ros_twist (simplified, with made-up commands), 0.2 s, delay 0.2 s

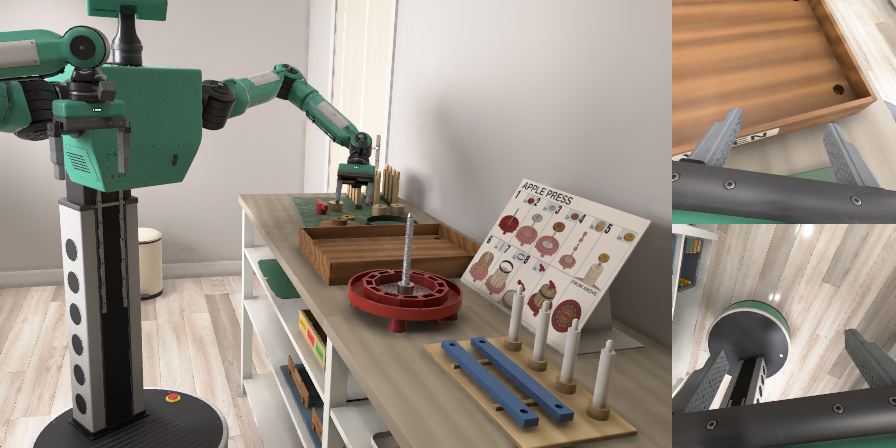R 462 -327 322, 0 0 -100, 0 -100 0, 110. L 381 525 131, 40 -62 -67, -84 -54 0, 78. Base. Camera 1496 -883 530, -62 74 -26, 76 65 5

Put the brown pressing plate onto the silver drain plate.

right_twist: {linear: {x: 0.000, y: 0.000, z: 0.000}, angular: {x: 0.00, y: 0.00, z: 0.00}}
right_gripper: {position: 0.110}
left_twist: {linear: {x: -0.192, y: 0.139, z: 0.015}, angular: {x: 0.00, y: 0.00, z: 0.00}}
left_gripper: {position: 0.078}
cmd_vel: {linear: {x: 0.000, y: 0.000}, angular: {z: 0.00}}
